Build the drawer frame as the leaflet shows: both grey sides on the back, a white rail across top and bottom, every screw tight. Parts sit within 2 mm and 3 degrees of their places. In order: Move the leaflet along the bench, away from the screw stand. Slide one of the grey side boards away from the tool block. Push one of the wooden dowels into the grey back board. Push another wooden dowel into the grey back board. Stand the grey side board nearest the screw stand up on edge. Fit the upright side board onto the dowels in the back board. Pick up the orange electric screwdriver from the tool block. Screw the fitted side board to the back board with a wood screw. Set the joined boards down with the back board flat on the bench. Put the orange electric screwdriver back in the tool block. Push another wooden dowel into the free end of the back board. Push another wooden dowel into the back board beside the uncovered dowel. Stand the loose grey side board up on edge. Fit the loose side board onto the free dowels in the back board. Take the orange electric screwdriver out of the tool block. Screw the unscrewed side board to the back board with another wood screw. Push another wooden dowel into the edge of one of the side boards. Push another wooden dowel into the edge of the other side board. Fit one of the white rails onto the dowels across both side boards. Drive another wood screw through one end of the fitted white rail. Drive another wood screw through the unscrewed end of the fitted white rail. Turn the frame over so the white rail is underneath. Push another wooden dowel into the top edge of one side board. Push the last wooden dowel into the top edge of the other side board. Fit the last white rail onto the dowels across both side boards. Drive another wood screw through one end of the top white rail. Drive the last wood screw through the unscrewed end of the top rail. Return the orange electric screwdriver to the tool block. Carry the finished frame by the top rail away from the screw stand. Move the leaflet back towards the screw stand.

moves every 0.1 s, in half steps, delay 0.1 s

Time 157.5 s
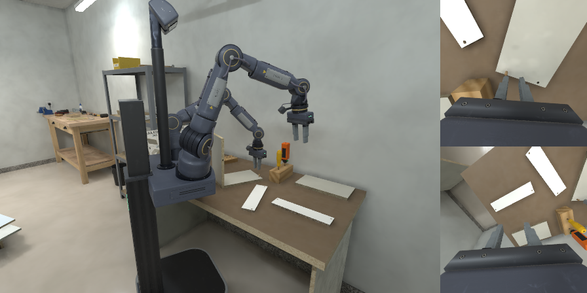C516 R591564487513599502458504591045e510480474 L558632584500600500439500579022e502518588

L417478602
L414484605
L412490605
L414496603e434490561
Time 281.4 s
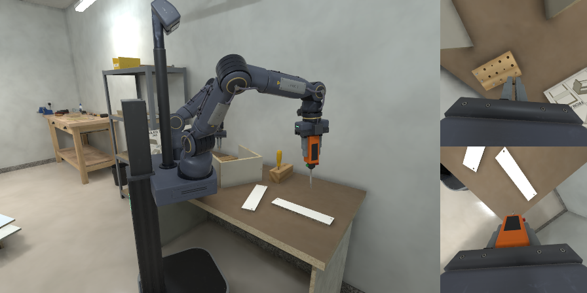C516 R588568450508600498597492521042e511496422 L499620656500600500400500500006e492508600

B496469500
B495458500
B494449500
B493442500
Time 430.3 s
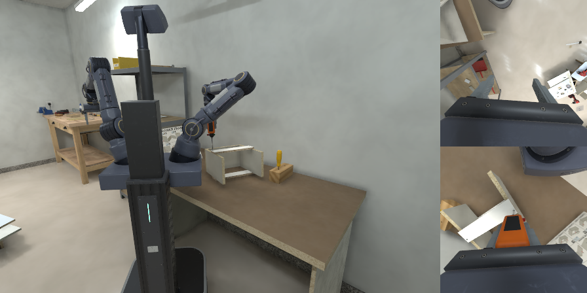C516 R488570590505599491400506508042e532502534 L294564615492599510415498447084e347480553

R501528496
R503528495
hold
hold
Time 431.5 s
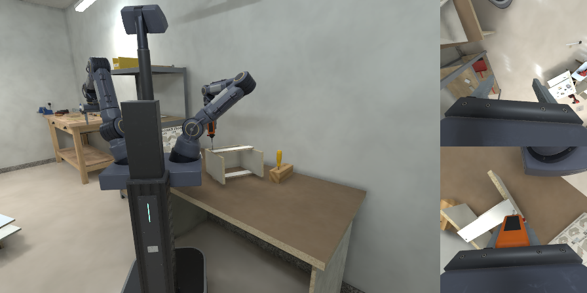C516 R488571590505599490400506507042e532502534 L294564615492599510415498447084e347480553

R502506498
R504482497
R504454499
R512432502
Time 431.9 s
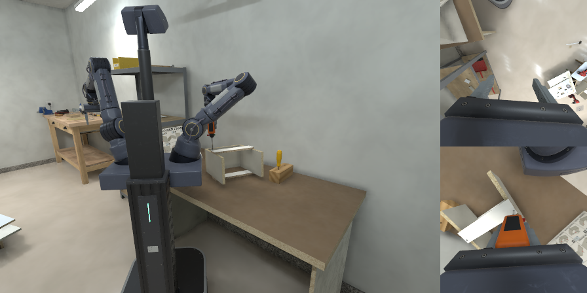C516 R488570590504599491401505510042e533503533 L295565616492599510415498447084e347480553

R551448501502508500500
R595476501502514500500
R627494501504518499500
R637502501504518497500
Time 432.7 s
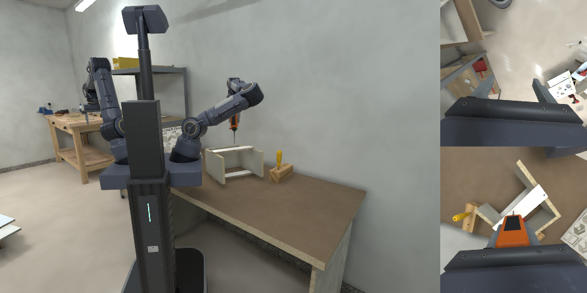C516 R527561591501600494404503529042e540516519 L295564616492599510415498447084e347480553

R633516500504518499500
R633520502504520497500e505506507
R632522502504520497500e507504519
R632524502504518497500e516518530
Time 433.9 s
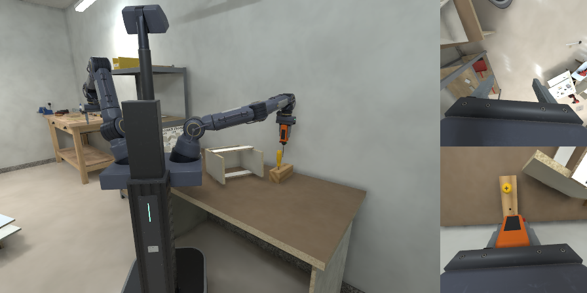C516 R605587593498600500424499565042e550538539 L295564616492599510415498447084e347479553

R504524501501500496500
hold
hold
hold
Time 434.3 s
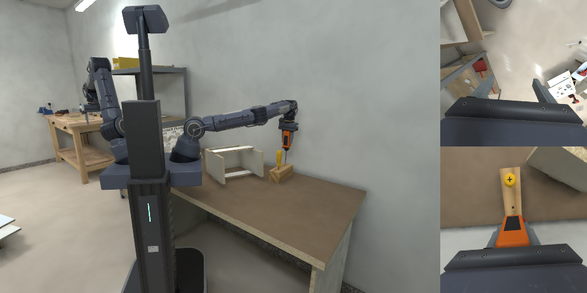C516 R608594594500600500425500566042e551542540 L295564615492599510415498447084e347479553

hold
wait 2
R498494500
hold
hold
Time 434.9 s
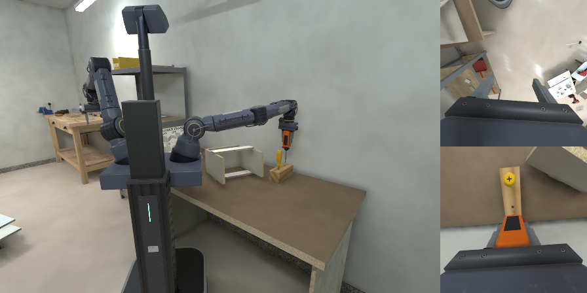C516 R608594594500600500425500566042e551542541 L295564616492599510415498447084e347479553

R497496496
hold
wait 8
R492506487
R487516480
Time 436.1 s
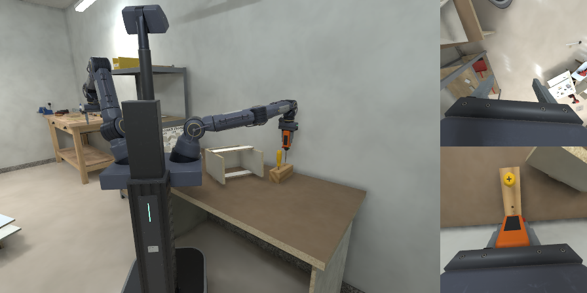C516 R608594594500600500425500566042e551542541 L295564616492599510415498447084e347479553

R489522481
R495524493
R498534498
R498542500
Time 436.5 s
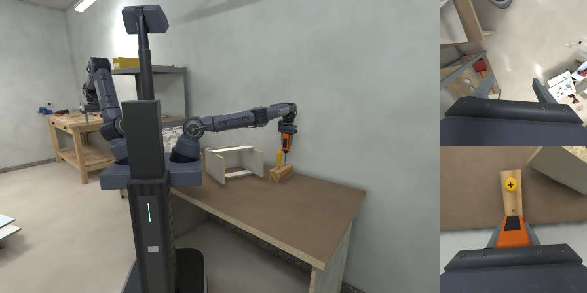C516 R607599591500600500425500566042e551543536 L295564615492599510415498447084e347479553

R498550498
R497552496e506534497
R497544496
R498528498
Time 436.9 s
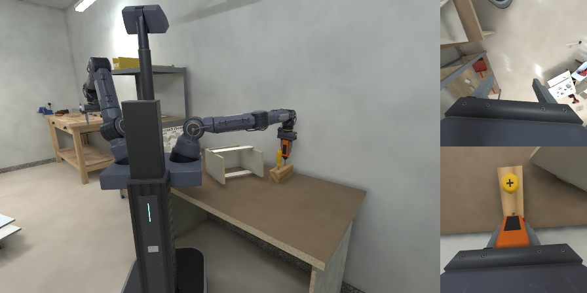C516 R607610591500600500425500566042e552549535 L295564616492599510415498447084e347479553

R498510498
hold
R498496498
hold
R498498498500500500522
hold
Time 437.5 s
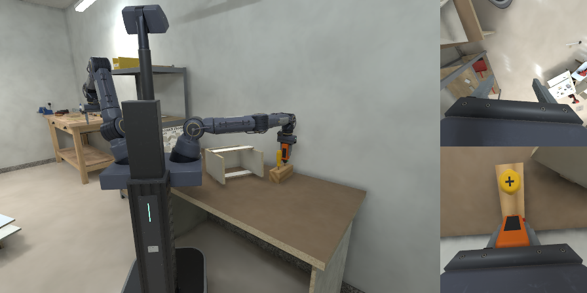C516 R607614591500600500425500566042e552551535 L295564616492599510415498447084e347479553

hold
hold
hold
hold
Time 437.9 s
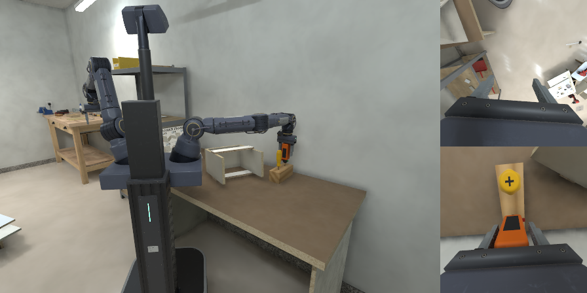C516 R607614591500600500425500566064e552551535 L295564616492599510415498447084e347479553

R498492498
R498470498
R500444498
R499414496
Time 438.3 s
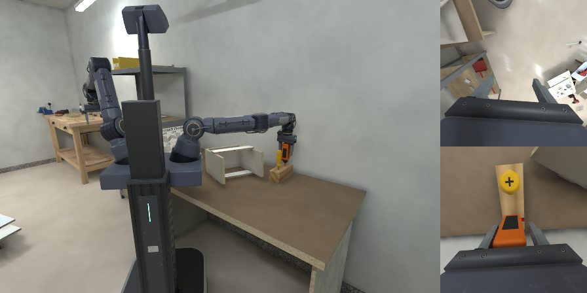C516 R607612591500600500425500566064e552550535 L295564616492599510415498447084e347479553

R497398496e495458509
R498388498
R498396498
R500412498
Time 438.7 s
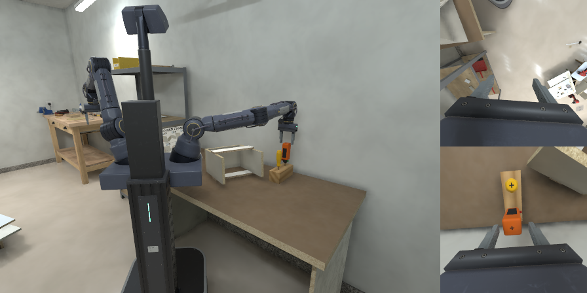C516 R607593591500600500425500566064e551541537 L295564616492599510415498447084e347480553

R497438496
R497468496
hold
R500498498
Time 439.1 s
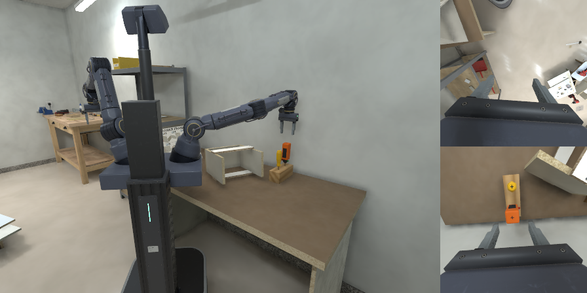C516 R606579591500600500425500566064e549534540 L295564616492599510415498447084e347480553

hold
hold
hold
B500500496
B500500487
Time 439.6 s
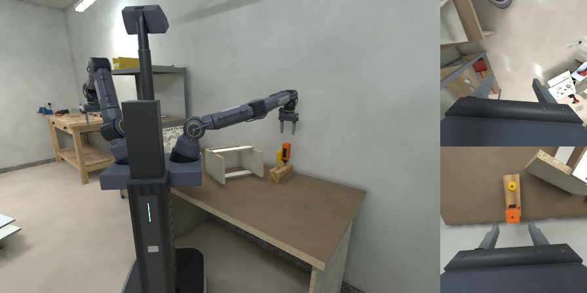C516 R607579591500600500425500566064e549534540 L295564616492599510415498447084e347480553

B499500476
B499499466
B498499458
B498499450
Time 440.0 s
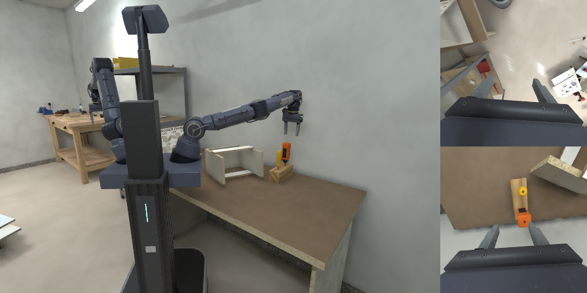C516 R611579579500600500429500571064e550534531 L301564623492599511412498453084e349480557

B498499440
B498499434
B498499428
B497499425
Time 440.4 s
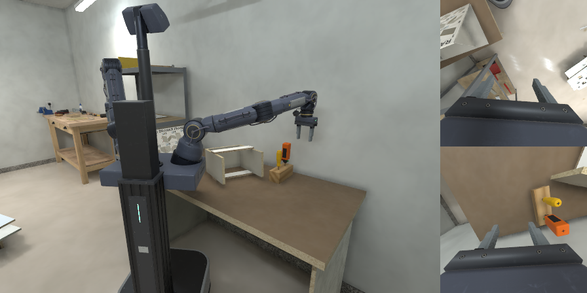C516 R619579545500600500442500582064e552534508 L322564641494599512405498468084e358480568

B497499421
B497499417
B497499417
B497499418
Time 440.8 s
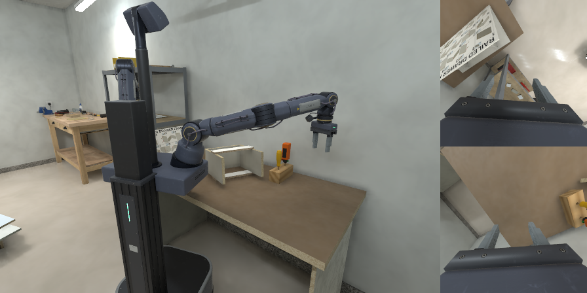C516 R621579497500600500463500593064e546534477 L353564658497599513400498491084e371480579

B497499417
B498499422
B498499424
B498500428
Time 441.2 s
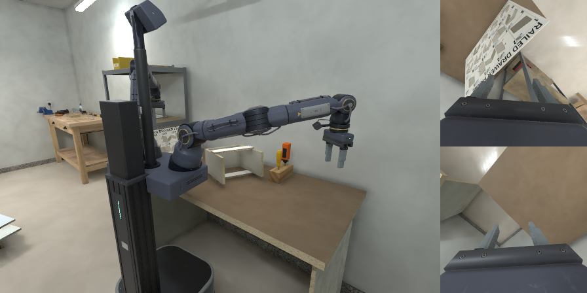C516 R611579449500600500485500599064e534534447 L389564669500599513401498515084e388480588

B497500436
B498499443
B498499450
B499499459
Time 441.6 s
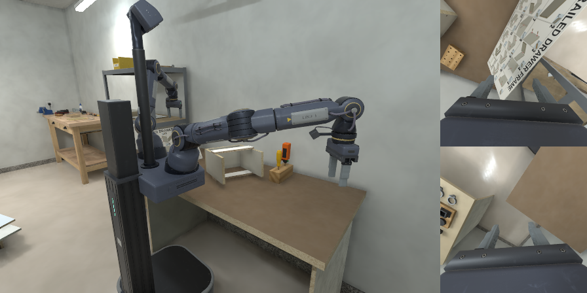C516 R594579412500600500505500600064e518534425 L419564671503599513406498534084e403480592

B499500469
B499500478
B499500488
hold
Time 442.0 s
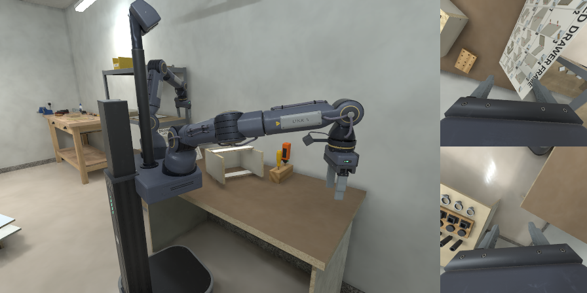C516 R584579395500600500515500599064e509534415 L435564670504599512410498543084e410480593

hold
hold
hold
hold
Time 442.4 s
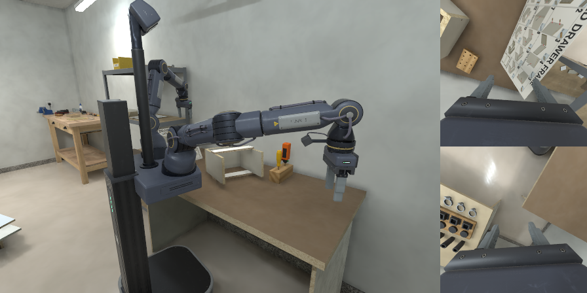C516 R583579394500600500515500599064e508534415 L436564670504599512410498543084e411480592

R489498528500498500526
R480498559500496500500
R469496591498492499500e451480477
R460496616498490499500e449476481
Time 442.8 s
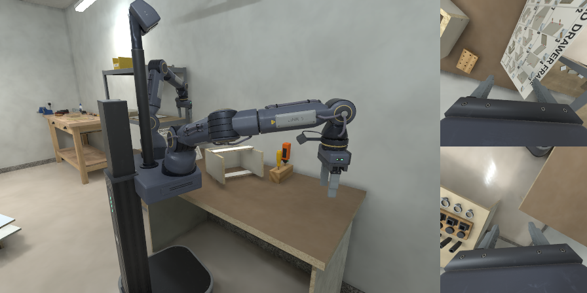C516 R580579402500600500513500599064e505532413 L436564670504599512410498543084e411480592

R459496628499490497500e459474488
R458498630500492500500e473476496
R458498635500490500500e486478502
R459500633500490500500e496476509
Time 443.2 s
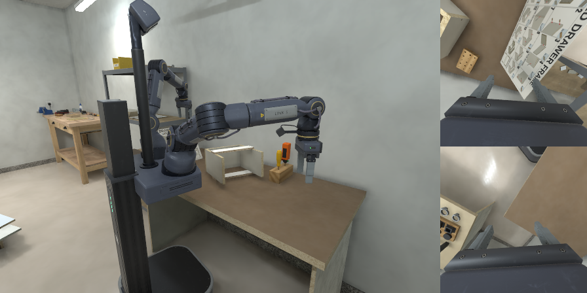C516 R572579428501600498506502600090e496527410 L435564670504599512410498543084e411480592

R459500631500490500500e507478514
R459500633500490500500e518482517
R459500631500490500500e529486522
R460500631500490500500e537484530
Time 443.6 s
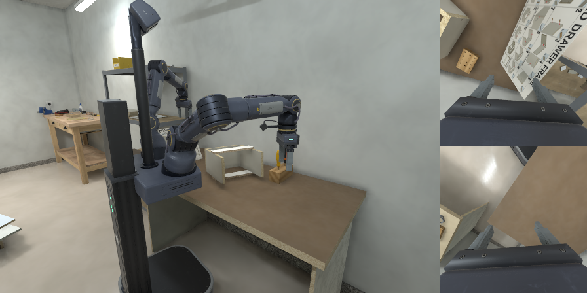C516 R564580456501600497499503600090e497522413 L435564670504599512410498543084e411480592

R459502633500488500500e546484539
R460502631500490500500e554486545
R459502633500490500500e563488555
R458502630500490500500e566490563
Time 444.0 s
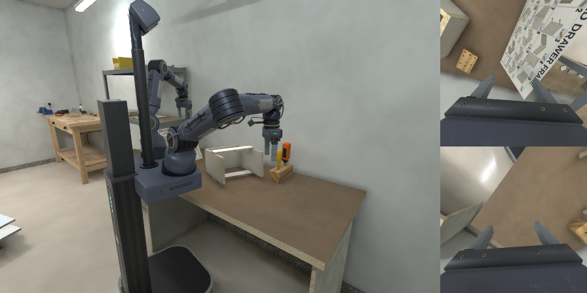C516 R555581483502600496491504600090e507519421 L435564670504599512410498543084e411480592

R459504628500490500500e570496574
R460504631500490500500e573500584
R460506631500488500500e574506598
R460506629498488499500e571510605
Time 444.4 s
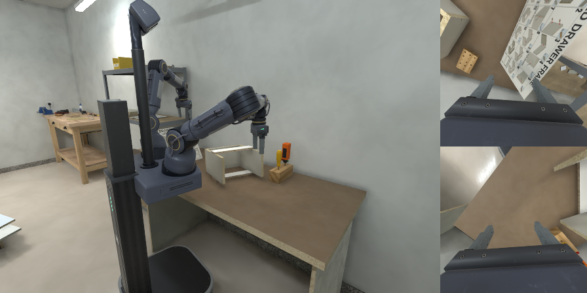C516 R547582511502600495484505599090e521517437 L435564670504599513410498543084e411480592

R460506629498490499500e564514615
R460508629500490500500e554518622
R458510630500490500500e545522626
R458510630500490500500e534524632
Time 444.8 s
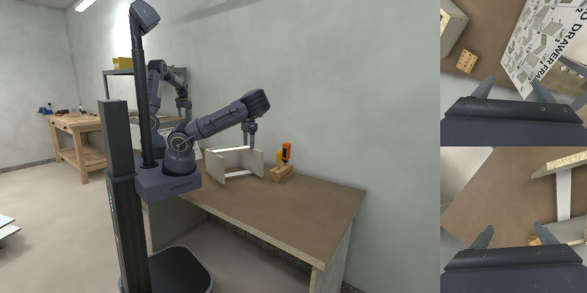C516 R538584538502600493477507597090e534520461 L435564670504599512410498543084e411479592

R459512628500490500500e521526637
R460516631500488500500e509528634
R460518629501488498500e496530637
R459520628500490500500e485532634
